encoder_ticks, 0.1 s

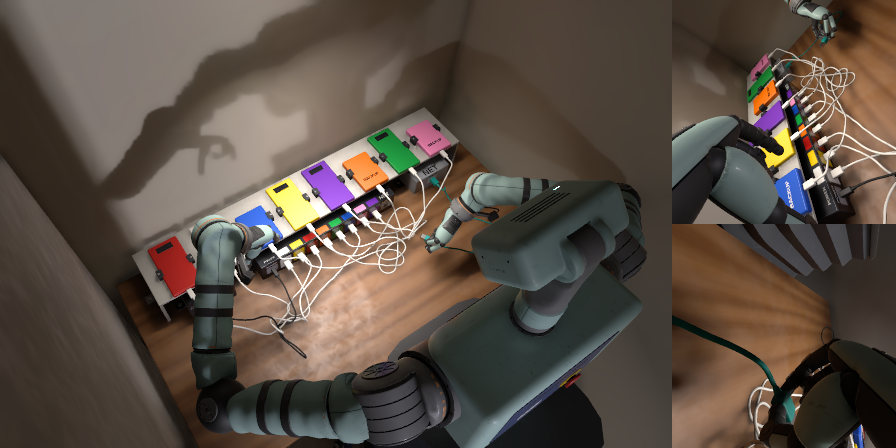R joints 20 60 -39 114 105 -59 -77, 362 -181 876, 42 20 -88, -43 90 0, 4, tips 15 28 90, 15 51 91, 6 38 53. L joints 39 51 -17 102 115 -101 -8, 475 226 1042, 8 3 -100, -26 97 0, 51, tips 13 4 104, 13 -82 105, 5 -37 62. Torso joints 316. Base. Camera -86 446 2074, 44 -32 -84, -56 -83 2
2272,2729,1599,3345,3243,1371,1171,4,15,28,90,15,51,91,6,38,53,2496,2630,1857,3205,3356,898,1961,51,13,4,104,13,-82,105,5,-37,62,316,0,0,2048

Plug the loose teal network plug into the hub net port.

2283,2735,1623,3332,3185,1422,1271,0,16,35,87,17,42,87,6,38,53,2496,2630,1857,3205,3356,898,1961,51,12,4,105,13,-83,105,5,-37,62,316,0,0,2048
